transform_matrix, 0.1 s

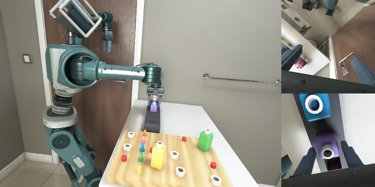R 504 -155 104, 0 -1 -100, 84 -54 0, 57. L 266 147 427, 0 0 -100, 0 100 0, 110. Base. Camera -46 -980 479, 45 84 -29, 89 -45 7
right matrix: 0.539 0.842 0.001 0.504 0.842 -0.539 -0.006 -0.155 -0.005 0.004 -1.000 0.104; gripper: 0.057
left matrix: -1.000 0.000 -0.001 0.266 0.000 1.000 -0.004 0.147 0.001 -0.004 -1.000 0.427; gripper: 0.110
base: 0.000 0.000 0.000

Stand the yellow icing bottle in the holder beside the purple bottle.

right matrix: 0.453 0.892 0.001 0.484 0.892 -0.453 -0.006 -0.192 -0.005 0.004 -1.000 0.123
left matrix: -1.000 0.000 0.000 0.266 0.000 1.000 -0.004 0.147 0.000 -0.004 -1.000 0.427
